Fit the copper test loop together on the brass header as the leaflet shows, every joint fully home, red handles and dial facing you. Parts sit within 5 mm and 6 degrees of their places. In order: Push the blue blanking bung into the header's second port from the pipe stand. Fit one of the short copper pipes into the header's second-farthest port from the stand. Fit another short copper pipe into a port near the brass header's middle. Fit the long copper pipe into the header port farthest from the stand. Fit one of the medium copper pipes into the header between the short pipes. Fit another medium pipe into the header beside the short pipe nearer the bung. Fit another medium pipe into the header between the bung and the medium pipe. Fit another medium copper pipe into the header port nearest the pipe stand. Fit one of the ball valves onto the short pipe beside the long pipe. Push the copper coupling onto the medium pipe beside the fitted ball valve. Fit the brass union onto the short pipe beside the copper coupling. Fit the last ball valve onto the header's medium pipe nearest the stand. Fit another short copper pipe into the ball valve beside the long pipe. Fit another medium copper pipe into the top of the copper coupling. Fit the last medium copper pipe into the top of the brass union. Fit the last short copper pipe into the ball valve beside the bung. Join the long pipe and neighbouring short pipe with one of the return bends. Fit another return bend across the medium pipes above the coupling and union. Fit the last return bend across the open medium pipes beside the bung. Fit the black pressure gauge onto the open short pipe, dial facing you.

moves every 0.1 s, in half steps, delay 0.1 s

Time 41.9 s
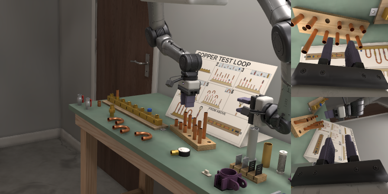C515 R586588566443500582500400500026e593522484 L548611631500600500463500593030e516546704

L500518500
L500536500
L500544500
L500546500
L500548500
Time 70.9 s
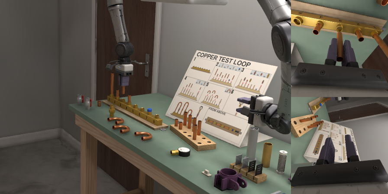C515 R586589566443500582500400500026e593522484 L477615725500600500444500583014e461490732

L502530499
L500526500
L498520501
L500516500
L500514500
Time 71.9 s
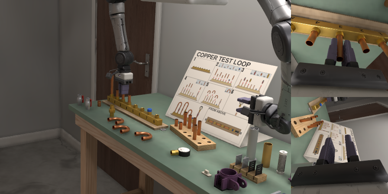C515 R586588567443500582500400500026e593522484 L477625725500600500444500583014e464499731

L500500500
hold
hold
hold
L500500500500500500513
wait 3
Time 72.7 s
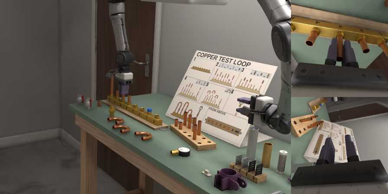C515 R586588566443500582500400500026e593522484 L477625725500600500444500583014e464499731

hold
hold
hold
L502486499
L502468499
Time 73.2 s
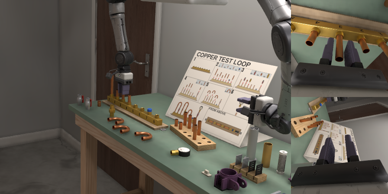C515 R586588566443500582500400500026e593522484 L477624725500600500444500583027e463498731

L498450501
L499440498500500500503
L507436489
L516436476
L529450459
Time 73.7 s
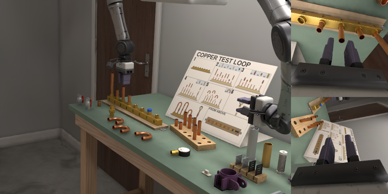C515 R586589566443500582500400500026e593522484 L479608722500600500444500583030e458483732

L541468443
L551488428
L556500418500498500500
L560508413
L560510413
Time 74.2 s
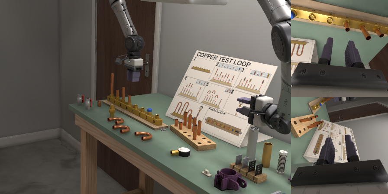C515 R586589566443500582500400500026e593522484 L493605703500600500443500582030e460489732

L560510413e533566497
L560512413500498500500
L561512415
L559510414
L559510414
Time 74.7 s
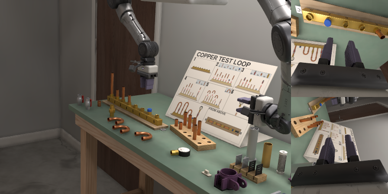C515 R586589566443500582500400500026e593522484 L509607679500600500443500582030e470509729

L560510413500498500500e550582471
L560510413e554580466
L561510415e555578459
L559512414e555576451
L560512413498498501500e556572446
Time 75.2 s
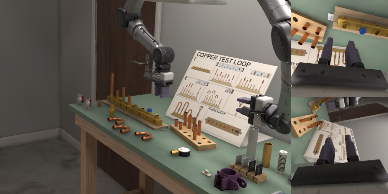C515 R586589566443500582500400500026e593522484 L526610655500600500442500581030e484532718

L561510415e559568442
L560510416e558564438
L559510414e560558432
L560510413499498498500e561552429
L561510415e560546425
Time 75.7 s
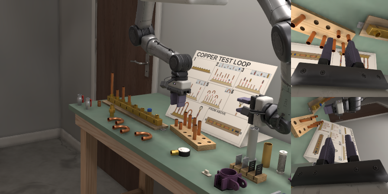C515 R586588566443500582500400500026e593522484 L542613632500600499441500580030e501549700

L558512417e559540423
L554516422500500500500e554530426
L546520433e546522433
L530524457
L514526480
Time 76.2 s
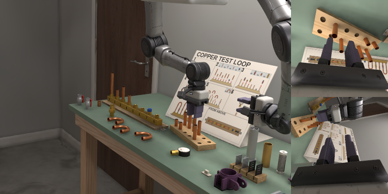C515 R586588566443500582500400500026e593522484 L556618613500600500440500580030e514556681

L504516495
L502506499
hold
hold
L498518501
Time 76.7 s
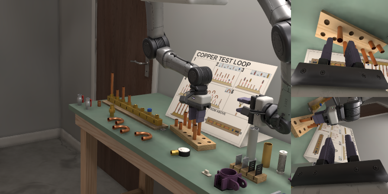C515 R586589566443500582500400500026e593522484 L556621612500600500440500580030e514557680

L498538501
L500546500
L500544500
L500538500e507502489
L500532500e508502490
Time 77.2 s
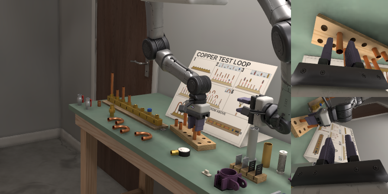C515 R586588566443500582500400500026e593522484 L556632612500600500440500580030e515558677

L501518502
hold
L500500500
L500500500500500500470
hold
hold
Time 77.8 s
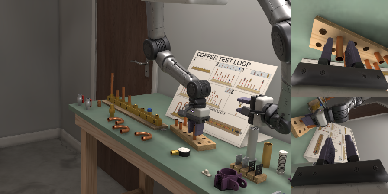C515 R586588566443500582500400500026e593522484 L556634612500600500440501580030e515558676

hold
hold
hold
L500496500
L500480500
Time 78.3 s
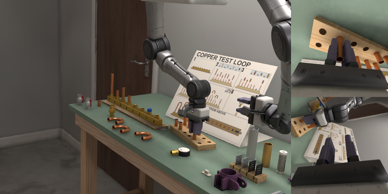C515 R586589566443500582500400500026e593522484 L556634612500600500440500580014e515558676

L501460502
L499442505
L491432512e492492530
L478434529e484488544
L466444548e471482557
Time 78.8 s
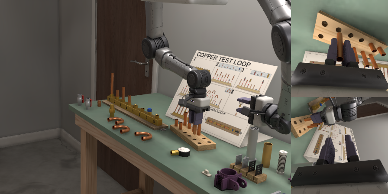C515 R586588566443500582500400500026e593522484 L555620614500600499440501580014e512556684

L454462564e458474567
L446478574e449468572
L441490581500502500500e443462573
L440496584e440454572
L440498584500502500500e440448568
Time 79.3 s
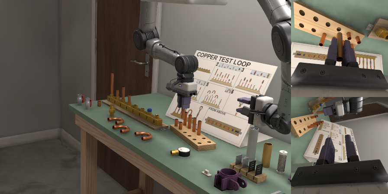C515 R586588566443500582500400500026e593522484 L541612633500600499441501581014e498546703

L440496584e443444564
L440496584e443440561
L440496584501502502500e445436556
L440498584e446432550
L440496584e446428546
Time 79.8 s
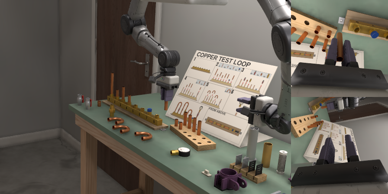C515 R586588566443500582500400500026e593522484 L525611656500600500442500582014e482529720

L440496584502502499500e450426541
L440496584
L442498583
L440498584
L440498584500502500500
